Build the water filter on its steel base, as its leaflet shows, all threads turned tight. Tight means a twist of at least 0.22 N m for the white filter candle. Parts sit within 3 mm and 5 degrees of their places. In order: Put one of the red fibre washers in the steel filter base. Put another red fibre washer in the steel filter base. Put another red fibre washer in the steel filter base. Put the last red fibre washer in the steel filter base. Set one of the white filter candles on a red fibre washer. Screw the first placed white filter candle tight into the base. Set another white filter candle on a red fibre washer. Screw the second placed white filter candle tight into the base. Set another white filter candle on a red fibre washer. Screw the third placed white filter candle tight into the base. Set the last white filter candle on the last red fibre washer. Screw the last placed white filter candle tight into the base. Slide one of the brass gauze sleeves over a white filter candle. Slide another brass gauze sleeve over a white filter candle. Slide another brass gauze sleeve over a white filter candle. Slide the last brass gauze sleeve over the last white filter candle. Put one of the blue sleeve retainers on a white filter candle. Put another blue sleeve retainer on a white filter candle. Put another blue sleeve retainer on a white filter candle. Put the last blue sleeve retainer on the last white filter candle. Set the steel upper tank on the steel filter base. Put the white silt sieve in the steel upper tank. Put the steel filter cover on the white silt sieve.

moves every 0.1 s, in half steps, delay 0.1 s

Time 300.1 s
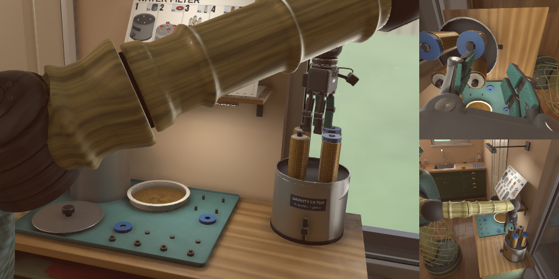C517 R562568522501600501446502416060e560487404

R400516473
R400528479
R400534483
R400540488e496500514
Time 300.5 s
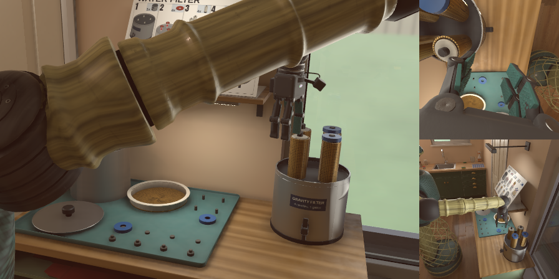C517 R541574518501600501446501416060e559484402

R401542490e495504520
R405546492499500502503
R406550495
R405550497e485500539
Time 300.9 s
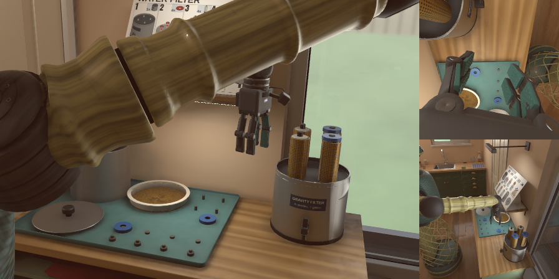C517 R520585516501600500446501416063e557484408

R404548498e484506545
R408550500499500502504
R408550500
R408550504
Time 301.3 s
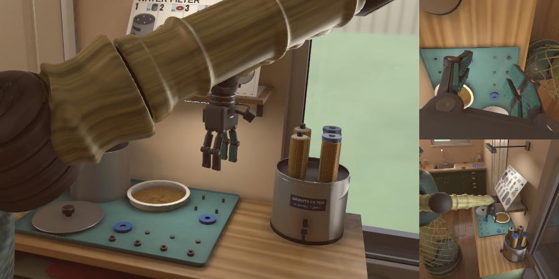C517 R502595516500600500446500416067e551484420

R407550506e469508563
R408550509502500501503e466514566
R410552510e460514570
R411552512e454514573
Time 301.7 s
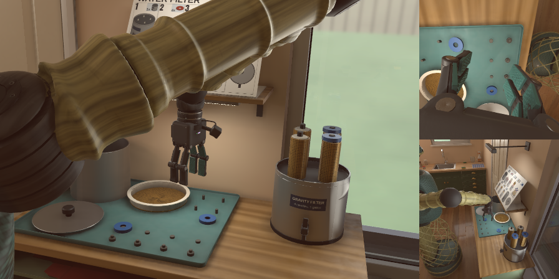C517 R479608518500600500446500416070e543486435

R409550516e451518574
R408552520e446522576
R411552521500500500500e441526577
R413554522e440530574
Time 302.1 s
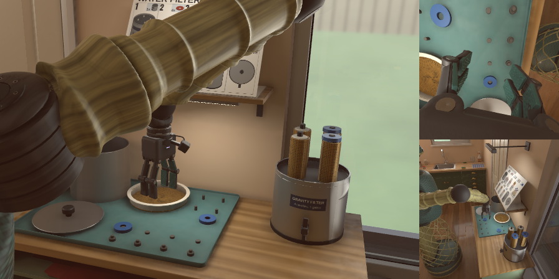C517 R462618522501600500446500416070e531490453

R415554523e440534569
R419558523e440538565
R426562519e442540560
R442556516e452538548
